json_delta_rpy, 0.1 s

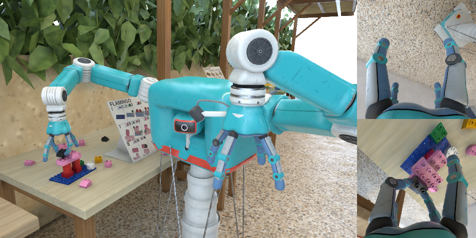R 456 -311 114, -2 1 -100, -40 92 2, 25, tips 0 -19 122, 78 0 121, 0 20 122, -76 0 122. L 403 432 274, 0 0 -100, 0 -100 0, 126, tips 0 73 123, 73 0 123, 0 -73 123, -73 0 123. Base. Camera 811 675 482, -68 -69 -24, -71 70 1

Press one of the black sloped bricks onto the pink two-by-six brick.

{"right": {"position": {"x": -0.6, "y": -0.2, "z": -2.8}, "grip": 0.08, "index": {"index_x": -1.2, "index_y": 0.0, "index_z": 0.0}}}
